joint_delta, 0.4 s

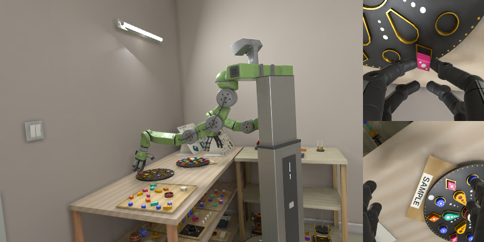R joints -19 -8 70 51 120 147 49, 495 -55 118, 0 0 -100, 0 100 0, 126, tips 18 -74 147, 18 74 147, -18 74 147, -18 -74 147. L joints 33 29 24 44 24 -89 -58, 612 557 52, 29 24 -93, -63 78 0, 15, tips 18 15 147, 18 -16 147, -18 -12 145, -18 13 146. Torso joints 697. Base. Camera -940 1307 497, 80 -60 -7, -60 -80 -7

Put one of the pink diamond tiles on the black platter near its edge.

L499504484491487525497485t500495498i500507498m500501499r500499499 B500500500
